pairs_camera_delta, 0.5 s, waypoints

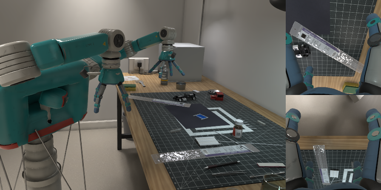R -107 29 811, -3 95 31, 55 -24 80, 126, tips 0 -73 123, 72 0 123, 0 72 123, -72 0 123. L 123 -106 1259, -3 98 18, -49 15 -86, 126, tips 0 73 123, 96 0 109, 0 -73 123, -97 0 108. Camera 1228, 3 -95 -31

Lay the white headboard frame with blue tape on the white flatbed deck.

R: position x=+0 y=+0 z=+0 | L: position x=+36 y=+30 z=+21 rotation rx=-5.0 ry=+0.1 rz=+1.4 thumb thumb_x=+0 thumb_y=+0 thumb_z=+0 index index_x=+0 index_y=+0 index_z=+0 ring ring_x=+1 ring_y=+0 ring_z=+0
